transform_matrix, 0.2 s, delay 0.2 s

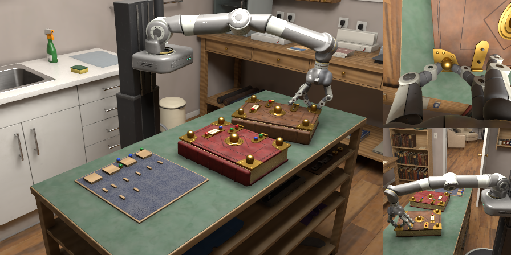R 798 182 961, -4 0 -100, -100 -7 4, 19, tips 0 -23 175, 30 103 173, 0 19 177, -30 97 176. Base. Camera 1200 -1557 1616, -48 77 -42, 85 52 0
matrix: 0.067 -0.997 -0.040 0.798 -0.998 -0.067 0.001 0.182 -0.003 0.039 -0.999 0.961; gripper: 0.019; thumb: 0.000 -0.023 0.175; index: 0.030 0.103 0.173; middle: 0.000 0.019 0.177; ring: -0.030 0.097 0.176
base: 0.000 0.000 0.000

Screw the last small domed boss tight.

matrix: 0.060 -0.997 -0.038 0.798 -0.998 -0.060 -0.005 0.177 0.003 0.038 -0.999 0.962; gripper: 0.025; thumb: 0.000 -0.027 0.175; index: 0.030 0.101 0.175; middle: 0.000 0.023 0.177; ring: -0.030 0.098 0.176
base: 0.000 0.000 -0.001
